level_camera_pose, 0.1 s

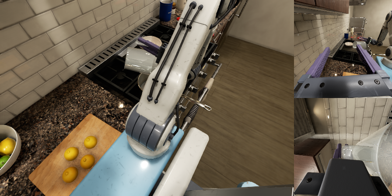R -28 344 535, -84 -18 51, -21 98 0, 9. L -421 189 98, 34 8 94, 94 -11 -33, 80. Camera 678, 0 82 57, 100 0 0
R493586384416482551479598500009 L395547275534508594594489467080

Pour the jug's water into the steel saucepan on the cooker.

R492586385413488549486599500000
